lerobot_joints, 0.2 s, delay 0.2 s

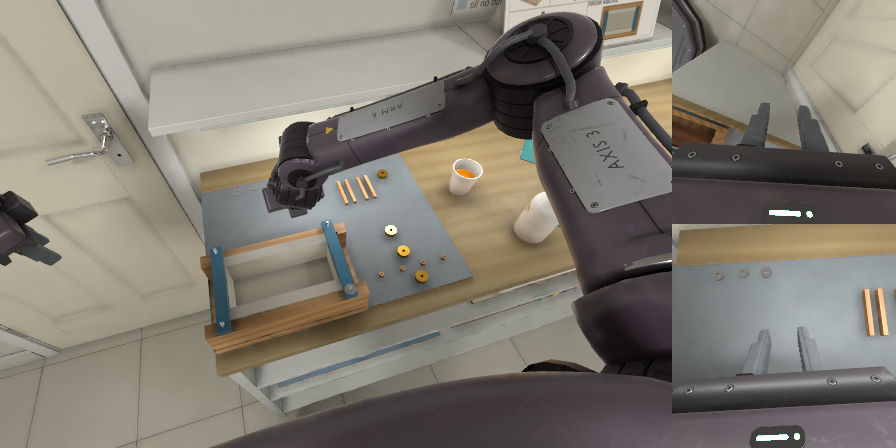R joints 97 18 -122 90 -47 -28 -23, 612 -54 99, 60 2 -80, 5 -100 1, 30. L joints 110 63 -112 95 -77 4 63, 528 360 200, 17 0 -99, 85 51 14, 32. Torso joints 815. Base. Head -16 54. Camera 128 -18 656, 56 -16 -81, -28 -96 0
{"right_j1.pos": 96.9, "right_j2.pos": 17.5, "right_j3.pos": -122.0, "right_j4.pos": 90.1, "right_j5.pos": -46.6, "right_j6.pos": -28.1, "right_j7.pos": -23.5, "right_grip.pos": 27, "left_j1.pos": 109.9, "left_j2.pos": 62.8, "left_j3.pos": -111.5, "left_j4.pos": 95.4, "left_j5.pos": -77.0, "left_j6.pos": 3.5, "left_j7.pos": 62.5, "left_grip.pos": 29, "t1.pos": 814.8, "forward.pos": 0.0, "left.pos": 0.0, "turn_left.pos": 0.0, "pan.pos": -16.0, "tilt.pos": 53.8}

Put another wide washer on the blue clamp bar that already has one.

{"right_j1.pos": 87.8, "right_j2.pos": 8.4, "right_j3.pos": -125.6, "right_j4.pos": 67.5, "right_j5.pos": -32.4, "right_j6.pos": -26.8, "right_j7.pos": -34.3, "right_grip.pos": 27, "left_j1.pos": 110.0, "left_j2.pos": 62.9, "left_j3.pos": -111.5, "left_j4.pos": 95.4, "left_j5.pos": -77.1, "left_j6.pos": 3.5, "left_j7.pos": 62.5, "left_grip.pos": 29, "t1.pos": 814.4, "forward.pos": 0.0, "left.pos": 0.0, "turn_left.pos": 0.0, "pan.pos": -16.0, "tilt.pos": 53.8}
